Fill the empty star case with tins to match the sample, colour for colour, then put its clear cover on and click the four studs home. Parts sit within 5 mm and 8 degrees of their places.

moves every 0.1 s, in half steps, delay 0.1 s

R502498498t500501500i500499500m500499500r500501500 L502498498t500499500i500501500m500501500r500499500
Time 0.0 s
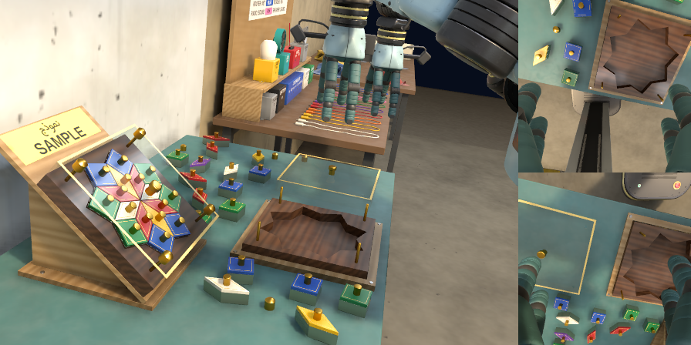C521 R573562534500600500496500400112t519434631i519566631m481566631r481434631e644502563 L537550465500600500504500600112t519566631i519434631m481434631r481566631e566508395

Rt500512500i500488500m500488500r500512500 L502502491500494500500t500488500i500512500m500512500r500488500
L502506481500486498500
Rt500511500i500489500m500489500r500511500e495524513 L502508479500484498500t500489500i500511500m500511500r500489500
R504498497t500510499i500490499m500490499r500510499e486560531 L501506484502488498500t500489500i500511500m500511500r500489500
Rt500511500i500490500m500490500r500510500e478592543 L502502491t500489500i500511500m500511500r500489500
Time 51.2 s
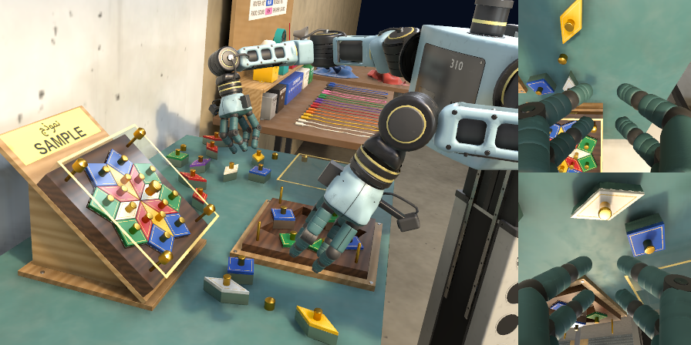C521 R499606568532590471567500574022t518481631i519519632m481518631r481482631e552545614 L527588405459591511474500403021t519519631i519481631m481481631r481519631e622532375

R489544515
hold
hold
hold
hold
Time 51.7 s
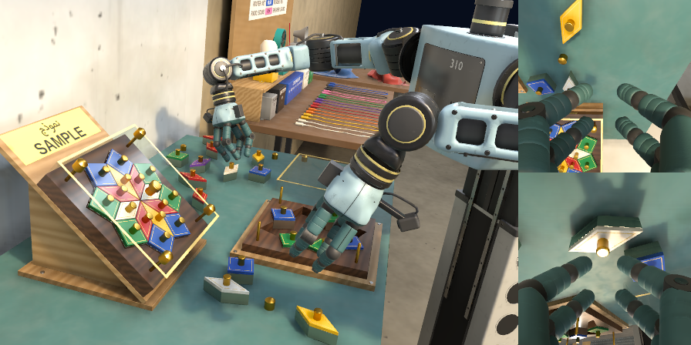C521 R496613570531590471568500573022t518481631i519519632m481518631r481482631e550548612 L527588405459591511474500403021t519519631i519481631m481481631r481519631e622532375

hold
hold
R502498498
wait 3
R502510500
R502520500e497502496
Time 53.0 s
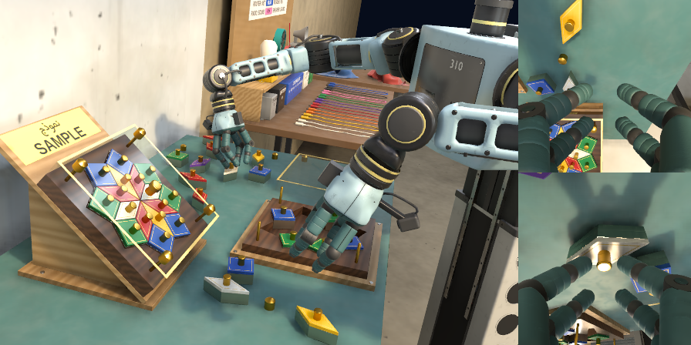C521 R496618570531591471568500573022t518481631i519519632m481518631r481482631e549549611 L527588405460591511474500403021t519519631i519481631m481481631r481519631e622533375

Rt500505500i500494499m500495500r500505500
hold
Rt500505500i500494500m500495500
Ri500497500m500498500
Rt500503499i500495498m500495498r500505498
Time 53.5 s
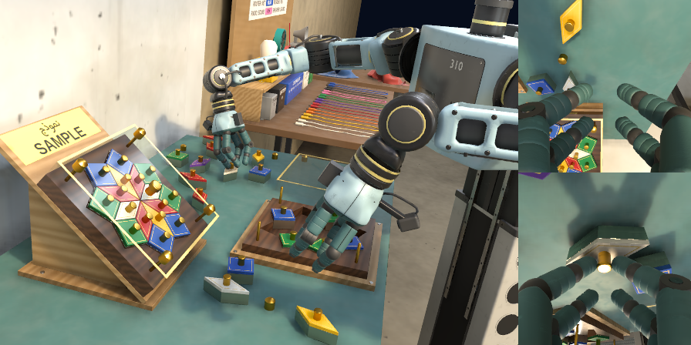C521 R496618570531591471568500573012t518486631i519514631m481514631r481486631e549549611 L527588405459591511474500403021t519519631i519481631m481481631r481519631e622533375

Rt500503499m500495498
R502496500i500495498r500505498
R502474500t500503499
R504446497
R513422485
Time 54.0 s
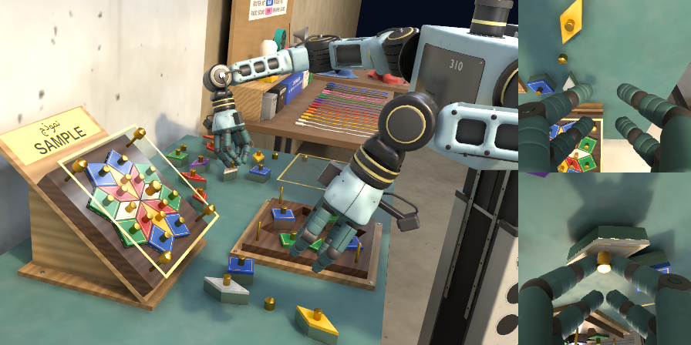C521 R496617570531591471568500573010t518487631i519513630m481509629r481491629e549549611 L527588405460591511474500403021t519519631i519481631m481481631r481519631e622533375

R526410468500498500500
R547424440500496500500
R563442418500494500500
R576460401498492498500
R581468394498492498500
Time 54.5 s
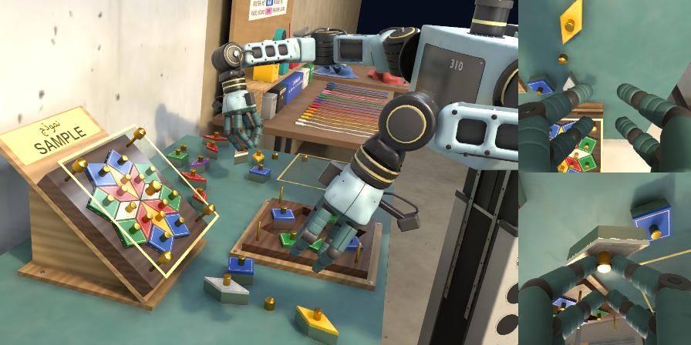C521 R504602560531591473566500575009t518487631i519513630m481509629r481492629e552544614 L527588405459591511474500403021t519519631i519481631m481481631r481519631e622533375

R582474392498492498500
R584476391498492498500
R584482389498492498500
R584488389498492498500e466510472
R584494389500492498500
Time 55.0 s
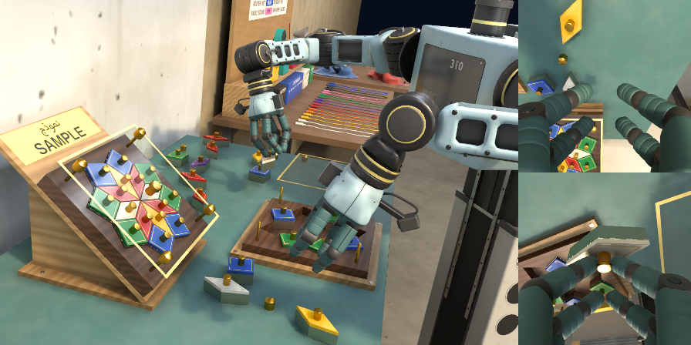C521 R520597538533591474562500579009t518487631i519513630m481509629r481492629e550545613 L527588405460591511474500403021t519519631i519481631m481481631r481519631e622533375

R584496389500494498500
R586498389498494498500
R584498391498494498500
R584502391498492498500
R579508396498492500500
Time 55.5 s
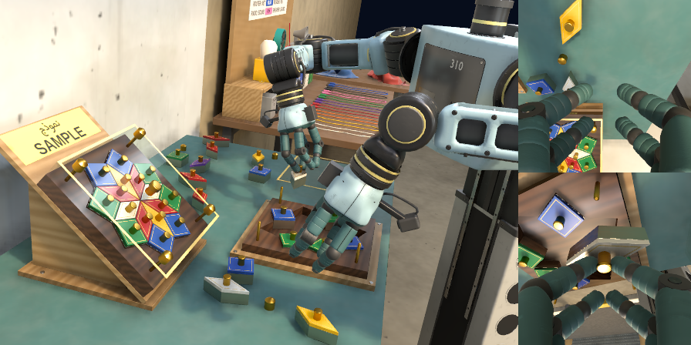C521 R537597515534591476558500582009t518487631i519513630m481509629r481492629e540549603 L527588405460591511474500403021t519519631i519481631m481481631r481519631e622532375

R563528420
R543548449498496500500
R522562477
R509560492
R504542499
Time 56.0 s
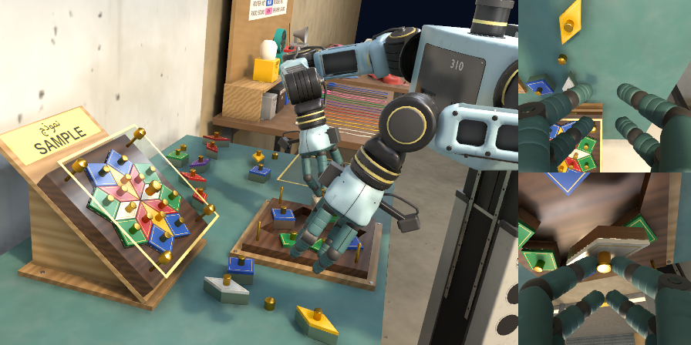C521 R547604501535591477555500584009t518487631i519513630m481509629r481492629e533556591 L527588405459591511474500403021t519519631i519481631m481481631r481519631e622532375

R502522502
hold
hold
hold
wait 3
R501498504
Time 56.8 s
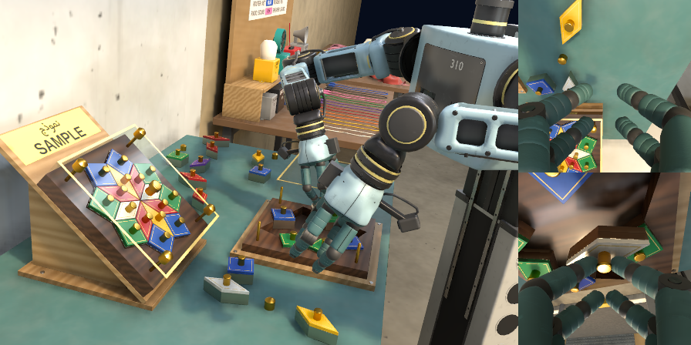C521 R547609501535591477555500584009t518487631i519513630m481509629r481492629e534558590 L527588405459591511474500403021t519519631i519481631m481481631r481519631e622532375

hold
hold
hold
R502500500500502502500
R502502500501504504500
R504504499
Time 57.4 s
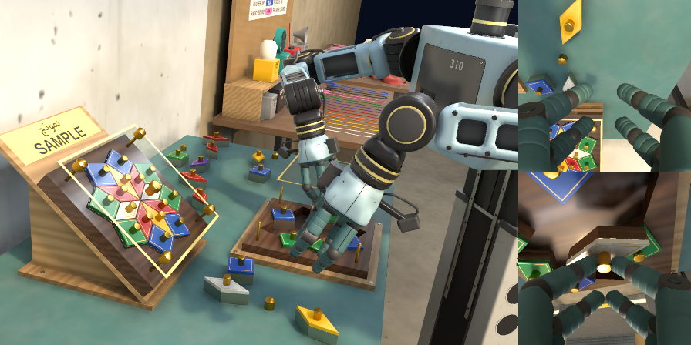C521 R547608502535591477555500584009t518487631i519513630m481509629r481492629e534558591 L527588405459591511474500403021t519519631i519481631m481481631r481519631e622532375

R502504502
R502508502
R502512502
R502520502t500503499i500497499
R502528502
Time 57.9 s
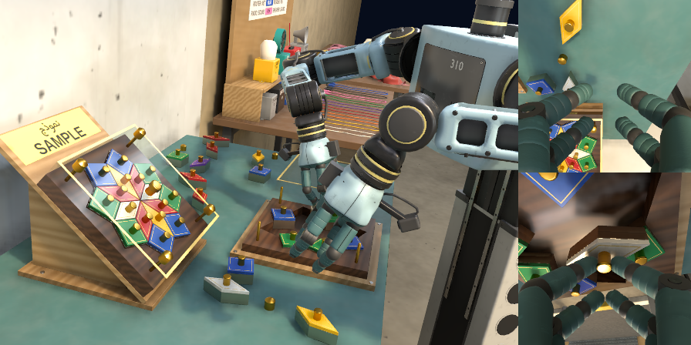C521 R547610501533591476556501583009t518487631i519513630m481509629r481492629e535559591 L527588405459591511474500403021t519519631i519481631m481481631r481519631e622532375

R503530504
R505526503
R505520503
R503514504i500498499
R503508504500502500500t500501500i500499500
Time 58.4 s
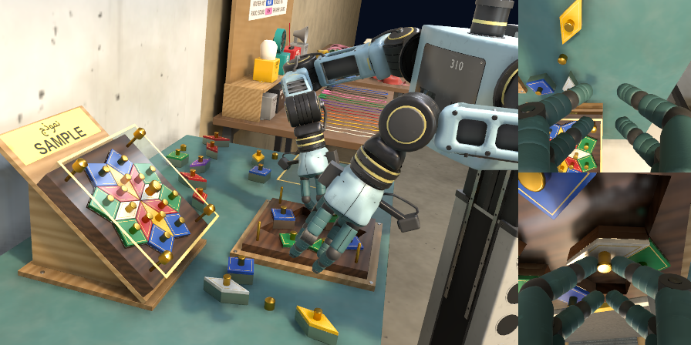C521 R548616501533591477556501583009t518487631i519513631m481509629r481492629e535561591 L527588405459591511474500403021t519519631i519481631m481481631r481519631e622532375

Rt500499500i500501500m500501500r500499500
Rt500496500i500503500m500504500r500496500
Rt500495500i500504500m500505500r500495500
hold
Rt500498500
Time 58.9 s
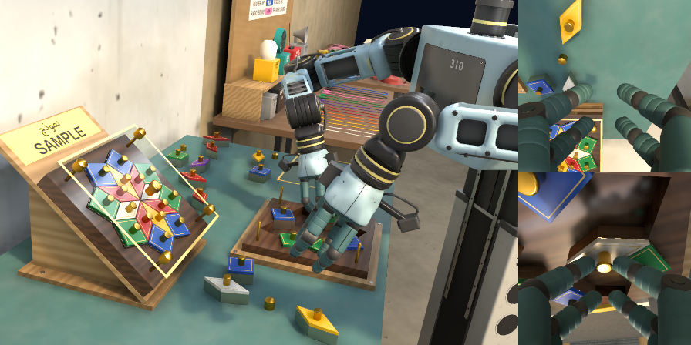C521 R548617502533591476557501582015t518484631i519515631m481511629r481489629e536561591 L527588405459591511474500403021t519519631i519481631m481481631r481519631e622532375

hold
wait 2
R500474502
R496448503
R475430509500506500500m500502501r500498501
R448430517500512500500m500503501r500496501
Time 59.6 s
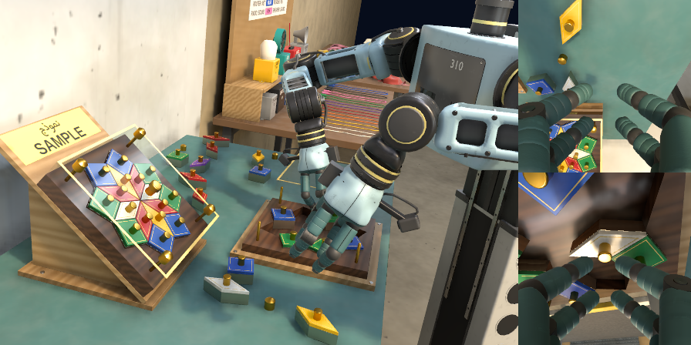C521 R547612502533591476557501582019t518482631i519517631m481514629r481487629e535560591 L527588405459591511474500403021t519519631i519481631m481481631r481519631e622532375

R415450525500520500500i500501500m500504501r500496501
R392472532500524500500t500499500m500503501r500496501
R379492537500526498500r500497501
R375498538500528498500m500502501r500498501e502484512
R373500538500530500500e499484506
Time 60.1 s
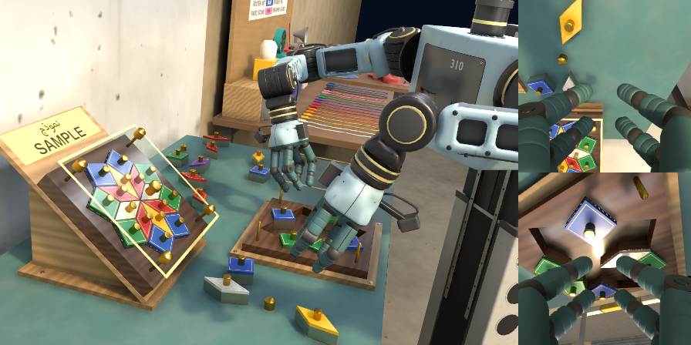C521 R528604507530591471568500573021t518481631i519518631m481517631r481482630e536554595 L527588405459591511474500403021t519519631i519481631m481481631r481519631e622533375

R373500538500530500500
R373500540500530502500
R373500540500530502500
R373500540500530502500
R377502537500528502500
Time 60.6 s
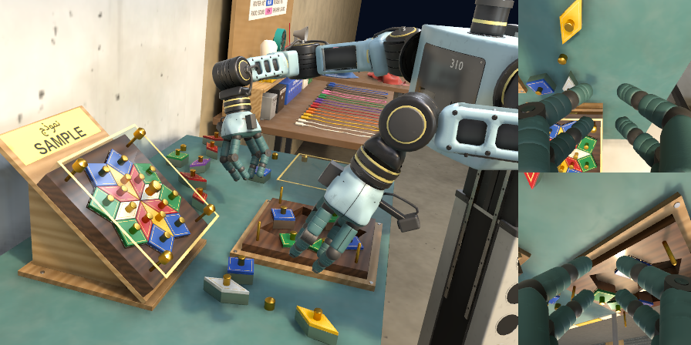C521 R501604515524591466582500557021t518481631i519518631m481518631r481482631e535552595 L527588405459591511474500403021t519519631i519481631m481481631r481519631e622532375

R386516533500526502500
R404532530500522502500
R433548522500516502500
R464554513500510502500
R487542505
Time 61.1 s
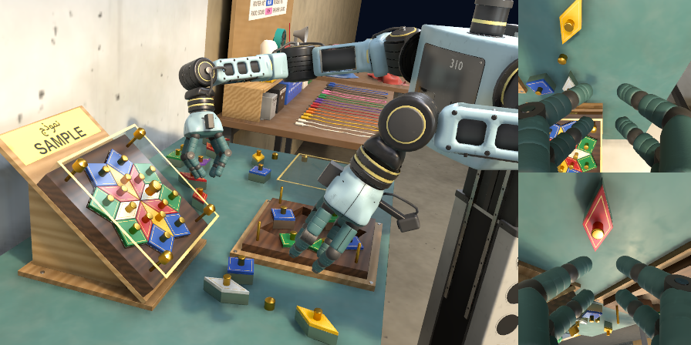C521 R480609521519590462590499543021t518481631i519518631m481518631r481482631e531553588 L527588405459591511474500403021t519519631i519481631m481481631r481519631e622532375

hold
hold
hold
hold
R500510502
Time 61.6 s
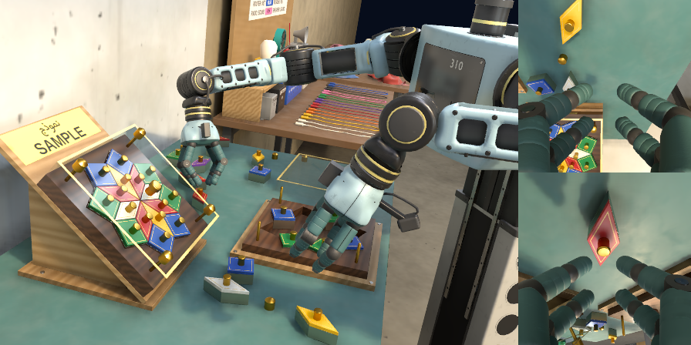C521 R479613521518591462591500542021t518481631i519518631m481518631r481482631e531555587 L527588405459591511474500403021t519519631i519481631m481481631r481519631e622532375

R500520502
R502528502
R502526502
R502518502
hold
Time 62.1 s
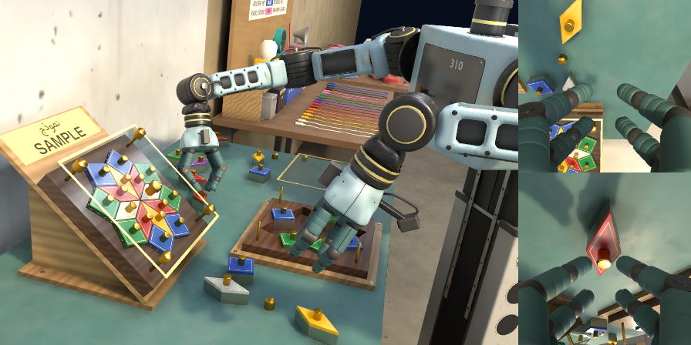C521 R479618521518591462591500542021t518481631i519518631m481518631r481482631e531556586 L527588405459591511474500403021t519519631i519481631m481481631r481519631e622532375

R502502502
Rt500504500i500496500m500495500r500504500
hold
Rt500504500i500496500m500495500r500504500
Rt500504500i500496500m500495500r500504500
Rt500501500i500499500m500498500r500501500
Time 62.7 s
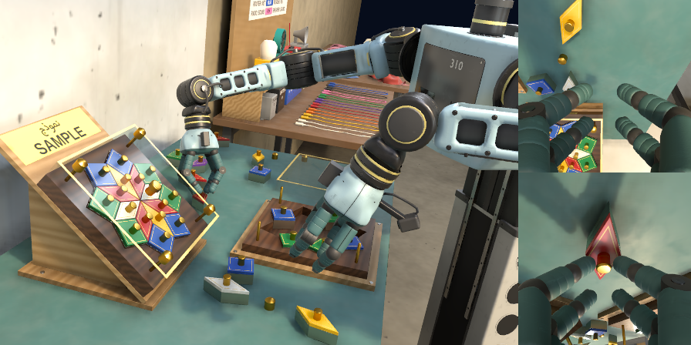C521 R479618521518591462591500542013t518485631i519515631m481514631r481485631e531557586 L527588405459591511474500403021t519519631i519481631m481481631r481519631e622532375

Rt500503499i500495499m500495498r500505499
R502494502
R502472502t500503499i500495498m500495498
R504446499m500497499
R517420494
R538408488500496500500t500503499r500501499
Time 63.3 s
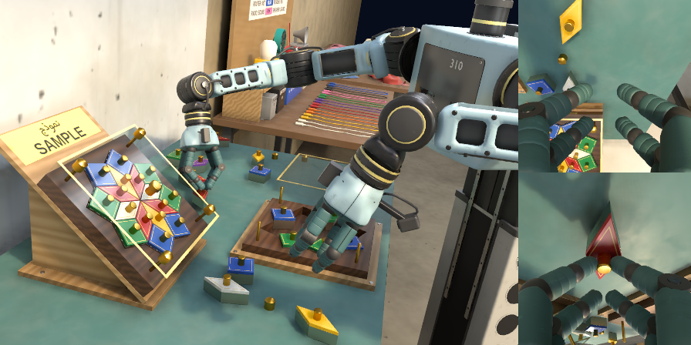C521 R479615521518591462591500542010t518487631i519513631m481508629r481490630e531555587 L527588405460591511474500403021t519519631i519481631m481481631r481519631e622532375

R569416476500494500500
R595432466500490500500
R616450460500488498500
R626464456500486498500
R630478455500486498500
